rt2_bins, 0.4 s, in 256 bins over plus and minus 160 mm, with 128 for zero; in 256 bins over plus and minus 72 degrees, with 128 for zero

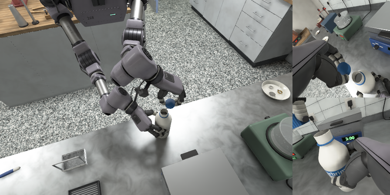R 690 170 990, 3 81 -59, 100 -4 0, 64, tips 15 11 124, 24 91 128, 5 90 125, -12 42 56, -27 39 51. L 683 199 1129, 0 1 -100, -21 -98 0, 31, tips 15 -24 124, 23 -70 125, 5 -70 125, -12 -43 55, -28 -40 51. Base. Camera 1001 50 1634, -58 11 -81, 23 97 -3

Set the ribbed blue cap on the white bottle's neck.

0 128 128 128 128 128 128 126 128 128 128 128 128 128 128 128 128 128 128 128 128 128 128 132 111 120 128 128 138 213 128 124 127 127 130 128 128 129 128 128 128 128 128 128 128 128 128 128
